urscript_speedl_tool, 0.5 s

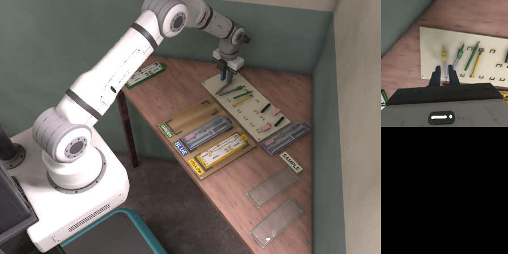R 133 1103 1068, 0 100 -1, 73 0 -68, 19. Base. Camera 1151, 0 80 61, 100 0 0

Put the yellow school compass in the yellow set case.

speedl(in_tool([0.001, -0.001, 0.012, 0.00, 0.00, 0.00]), a=5)
rq_move(212)
set_base([0.000, 0.000, 0.000])
